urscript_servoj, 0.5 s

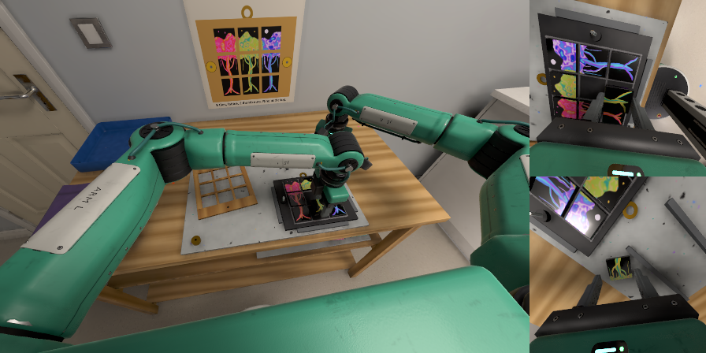R joints 81 51 -86 91 -95 87 -101, 634 -334 57, -1 1 -100, 64 76 0, 60. L joints 85 -14 -94 85 -95 87 9, 419 -235 62, 1 0 -100, -100 1 -1, 49. Torso joints 588. Base. Head -10 49. Camera 133 -16 556, 65 -11 -75, -17 -99 0
servoj([1.4200, 0.8982, -1.5059, 1.5800, -1.6578, 1.5191, -1.7602]) # right
rq_move(115) # right
servoj([1.4858, -0.2420, -1.6402, 1.4821, -1.6597, 1.5183, 0.1532]) # left
rq_move(141) # left
set_torso([0.588])
set_base([0.000, 0.000, 0.0000])
set_head([-0.1682, 0.8501])

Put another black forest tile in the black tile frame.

servoj([1.4557, -0.2475, -1.6729, 1.4709, -1.6846, 1.4910, 0.1615]) # left
rq_move(162) # left
set_base([0.000, 0.000, -0.0001])
set_head([-0.1707, 0.8510])
